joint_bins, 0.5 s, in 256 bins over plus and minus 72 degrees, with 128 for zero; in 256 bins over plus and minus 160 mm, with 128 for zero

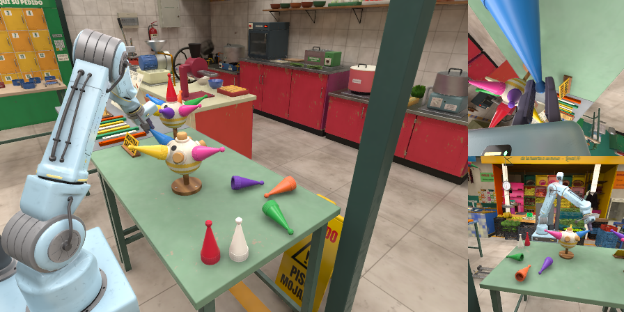R joints -26 32 37 98 -66 47 -16, 462 439 1033, 43 21 -88, -89 -5 -45, 16. Torso joints 510. Camera 94 -589 1421, 55 71 -44, 79 -62 -1

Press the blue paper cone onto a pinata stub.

128 128 128 128 128 127 128 105 128
